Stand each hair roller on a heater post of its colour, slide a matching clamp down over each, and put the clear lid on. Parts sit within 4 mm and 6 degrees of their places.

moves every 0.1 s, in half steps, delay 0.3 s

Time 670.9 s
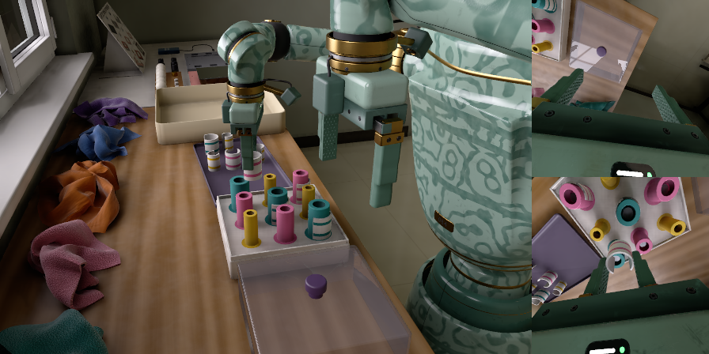C527 R493596444500600500498500400038e502553515 L524562366500600499534499406110e588526337

R522498442497480501500
R514496462
R509498482500498500500
hold
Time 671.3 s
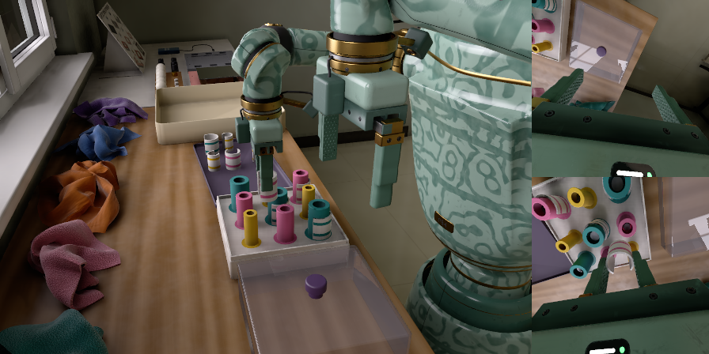C527 R499596427500600500520500402038e503552499 L524562366500600499534499406110e588526337

hold
hold
hold
hold
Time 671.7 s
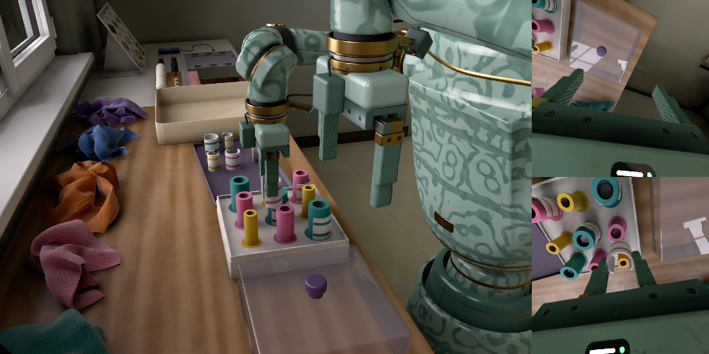C527 R500596424500600500521500402038e504551496 L524562366500600499534499406110e588526337

hold
R501500503
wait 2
R500498500
R502498501
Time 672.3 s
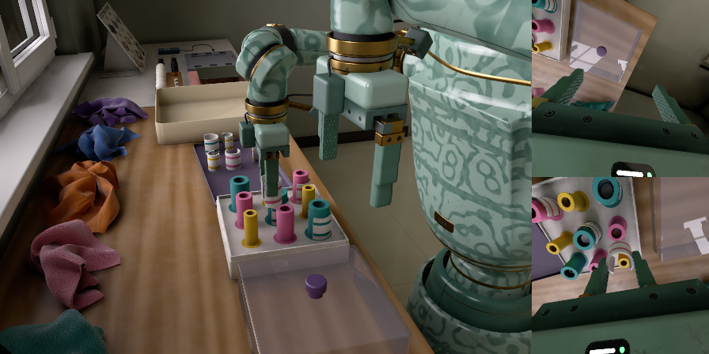C527 R500596425500600500521500402038e504551497 L524562366500600499534499406110e588526337

R513502504
R526504506
R529506505
R526506506
R518508504
R510508503
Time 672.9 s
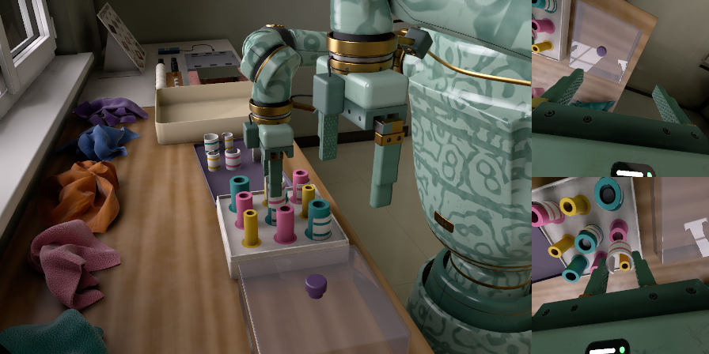C527 R503597425500600500521500402038e503552498 L524562366500600499534499406110e588526337

R506508501
R502510501
R502514501
R502516501
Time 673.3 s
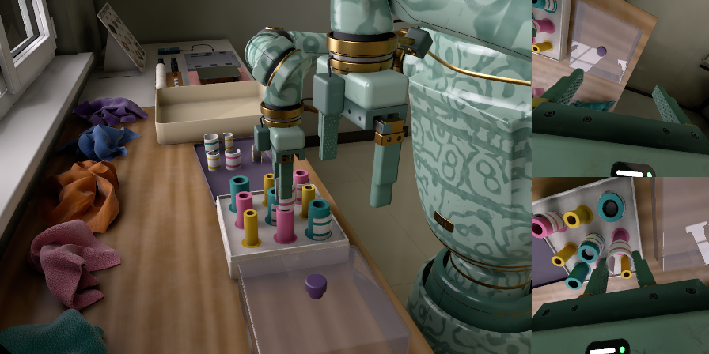C527 R506599426500600501521501402038e503554498 L524562366500600499534499406110e588526337

R500510500
hold
hold
hold
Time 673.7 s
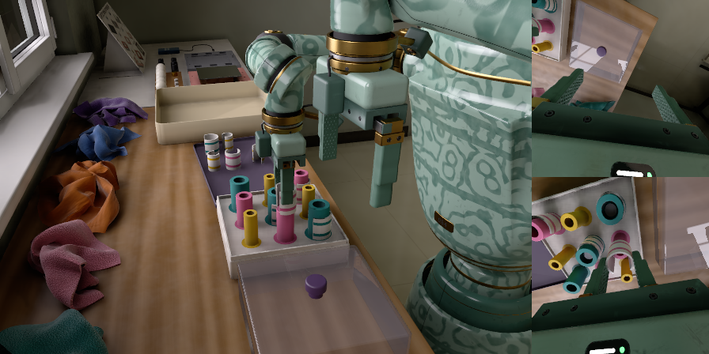C527 R507602426500600501521501402038e503555498 L524562366500600499534499406110e588526337

R502518501
R502538501e498532504
R502552501
R502558501
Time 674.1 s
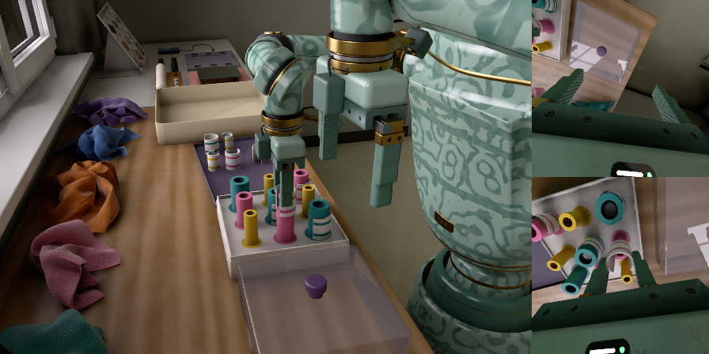C527 R506603426500600501521501402038e503556498 L524562366500600499534499406110e588526337

R502548501
R502530501
R502512501
hold
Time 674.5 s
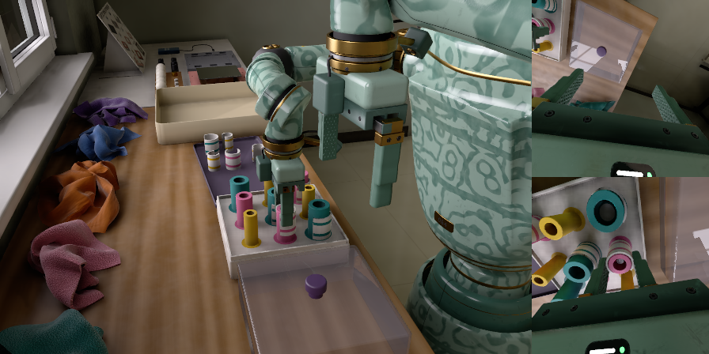C527 R506615426500600501521501402038e503564499 L524562366500600499534499406110e588526337

hold
R500500500500500500510
R500500500500500500509
R502498501
hold
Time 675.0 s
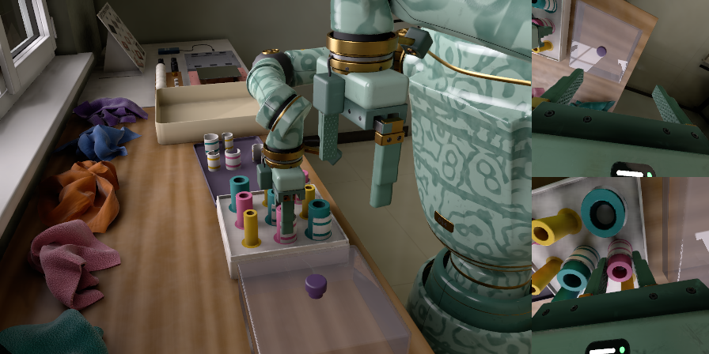C527 R507617426500600501521501402038e503565499 L524562366500600499534499406110e588526337

R502492501
R500466500
R498438504500502500500
R494434517500516500500
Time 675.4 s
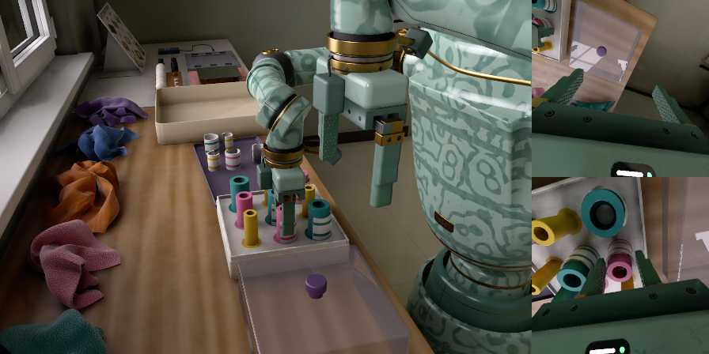C527 R507616426500600501521501402047e503565499 L524562366500600499534499406110e588526337

R485448535499532502500e495480533
R470470565500550500500e492500561
R457488590500566500494
R454498602500572500500
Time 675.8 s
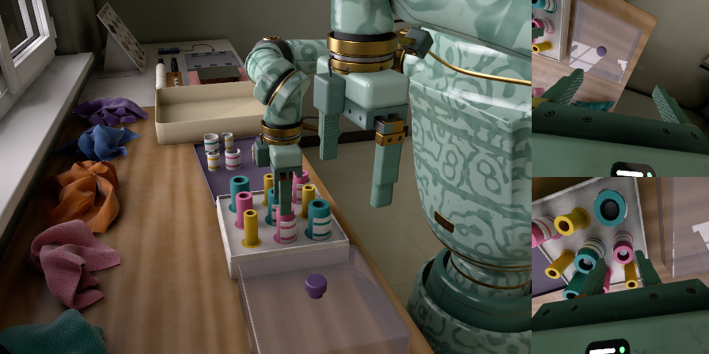C527 R505604430499600500509500400047e502558502 L524562366500600499534499406110e588526337

R453498604500572500500
R453500604500572500500
R453500604502574501500
R453500604502574501500e522514582
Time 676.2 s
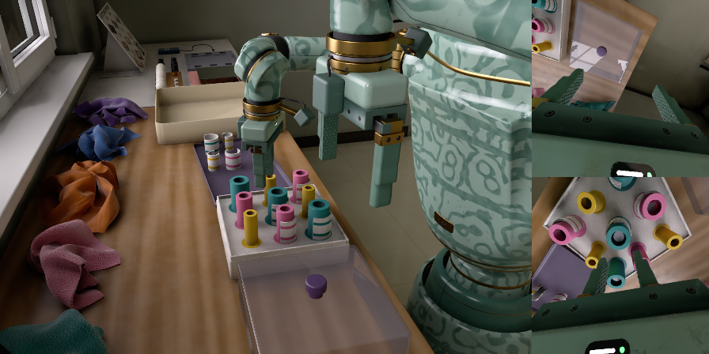C527 R495603450500600500460500408041e502560522 L524562366500600499534499406110e588526337

R453498604502572501500
R453500604502572501500
R453502604502572501500
R453506604500572500500
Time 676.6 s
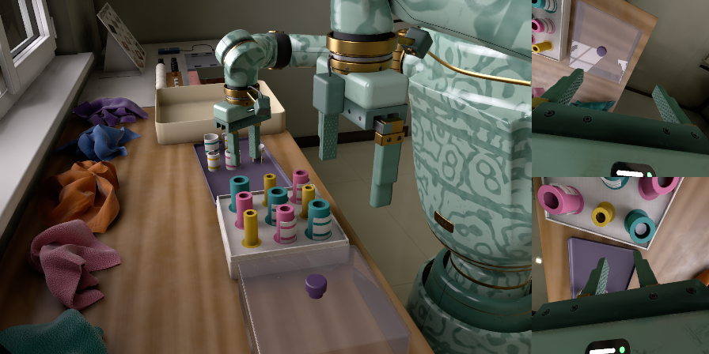C527 R485603472500600500418500443041e507563541 L524562366500600499534499406110e588526337

R454508602500572500500
R454514602502572501500
R455520600502572501500
R457532595502570501500
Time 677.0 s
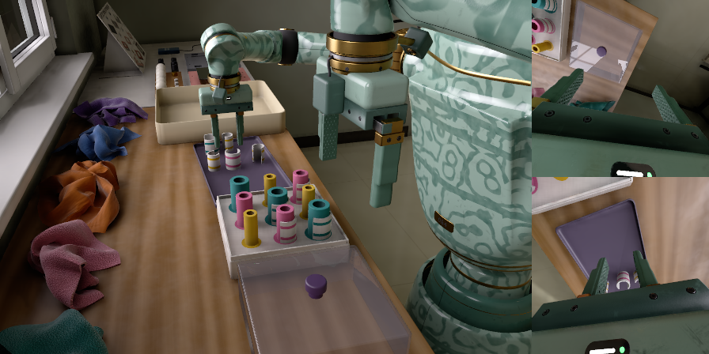C527 R473604497500600499400500500041e514564554 L524562366500600499534499406110e588526337

R460544585501566503500
R472554560501558503500
R485554535502546501500
R494534513502526501500
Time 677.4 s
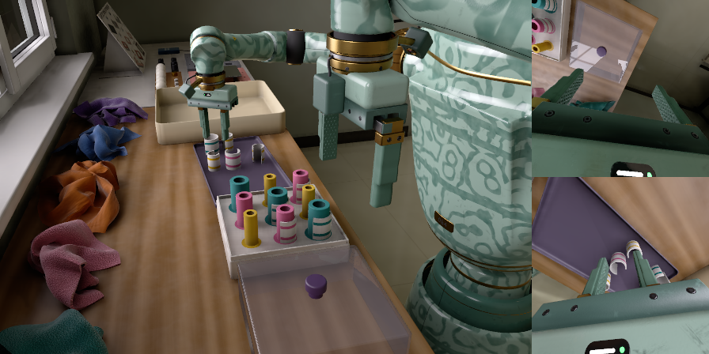C527 R465611515500600499410501544041e520567562 L524562366500600499534499406110e588526337

R499512502
hold
hold
hold
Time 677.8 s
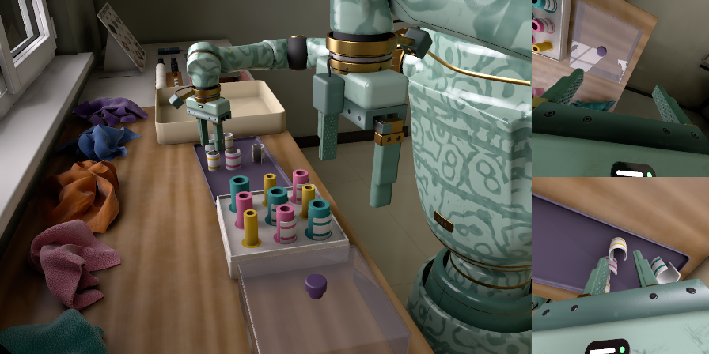C527 R463619519500600500423500563041e521570563 L524562366500600499534499406110e588526337

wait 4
R503514499
R504530502
R504534502
R504530502e504520500
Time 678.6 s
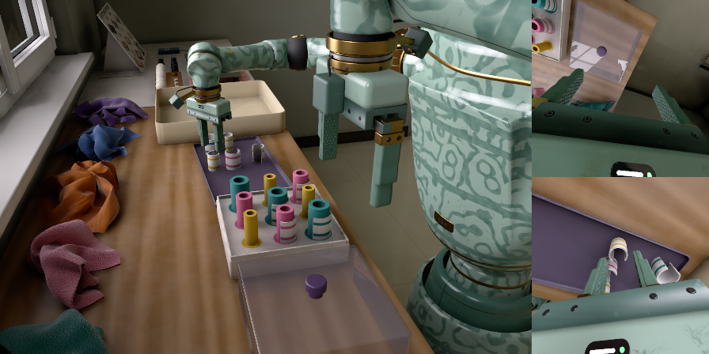C527 R463619519500600500422500563041e521571563 L524562366500600499534499406110e588526337

R502520501
R502512501500500500487
R500504500
hold
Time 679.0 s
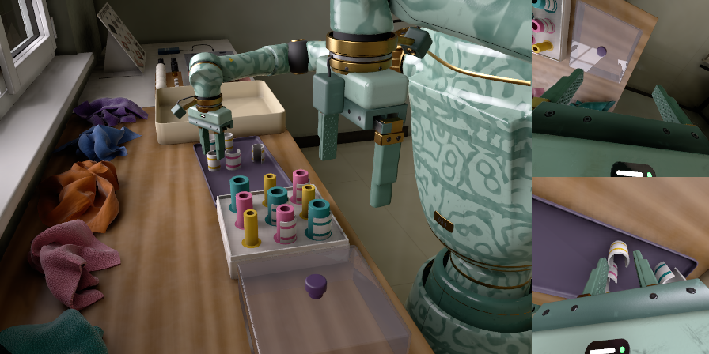C527 R463626519500600500422500563041e522574563 L524562366500600499534499406110e588526337

hold
R500496500500498500496
R500468500500492500500
R503434499500482500500
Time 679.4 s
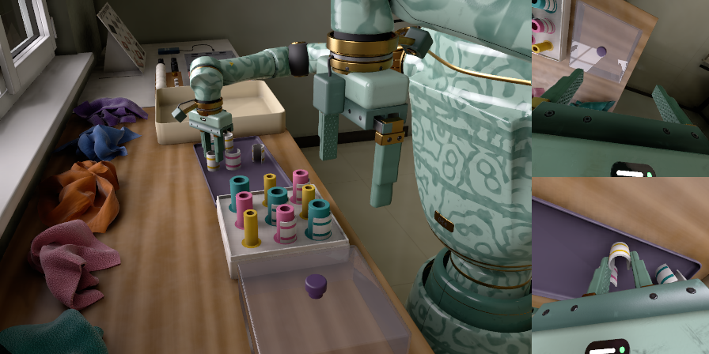C527 R463627520500600500422500563031e522575563 L524562366500600499534499406110e588526337

R505414494500462500500
R510410485500442500500
R520416468501432498500
R532426453499430497500
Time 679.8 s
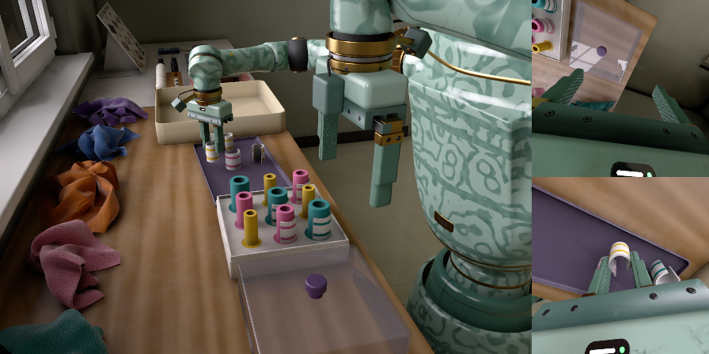C527 R464613519500600500411500545031e521569563 L524562366500600499534499406110e588526337

R542444438499430497500
R546460429498432499500
R549474424500432500500
R551484420501432498500
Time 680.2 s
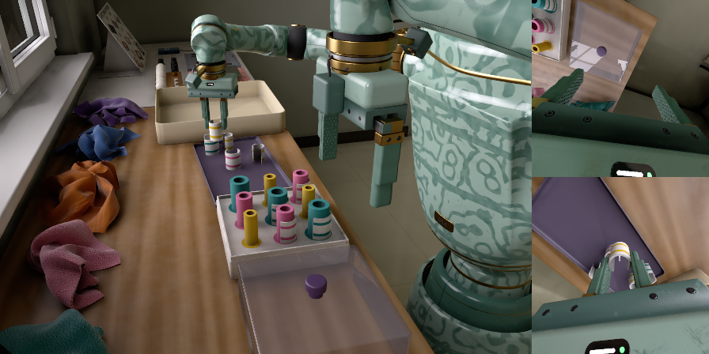C527 R470600510500600500400500501031e519562561 L524562366500600499534499406110e588526337

R552490421499432497500
R552496421498432499500
R552500421498432499500
R552498421499430497500
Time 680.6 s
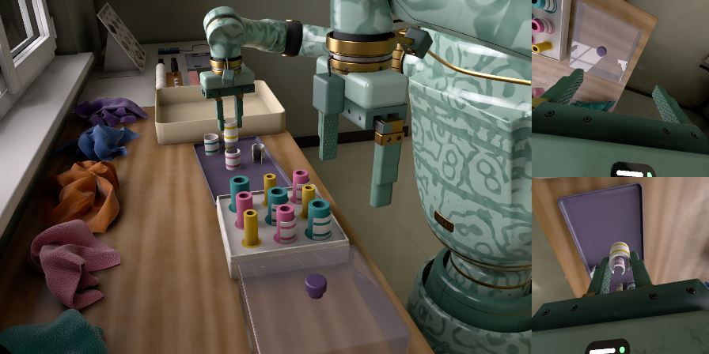C527 R480596493500600501412500452031e514559555 L524562366500600499534499406110e588526337

R552498418499430497500
R553500419498432499500e474500440
R552500421498432499500e476500437
R552498421498432499500e478496431
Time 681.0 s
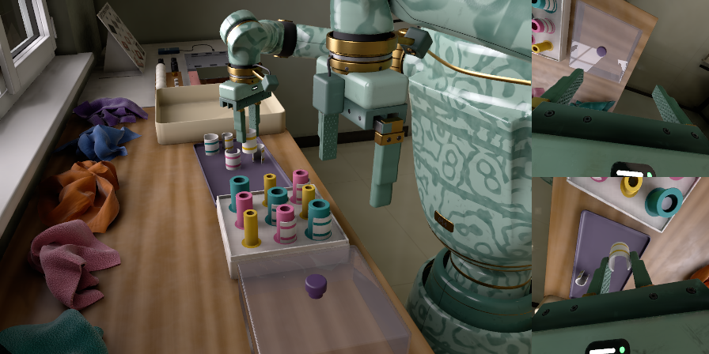C527 R491596476500600501448501415031e509557544 L524562366500600499534499406110e588526338

R551498420500432500500e481492426
R552498421500432500500
R548498426498436499500
R544500435498444499500
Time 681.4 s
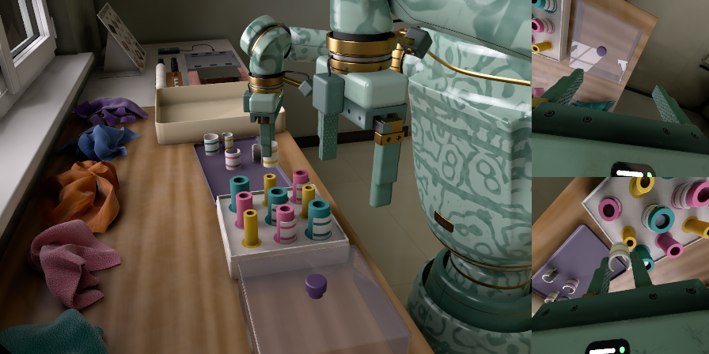C527 R503596458500600501496501400031e504556529 L524562366500600499534499406110e588526338

R534500450498466499500
R523498467500486500500
R510498485
hold
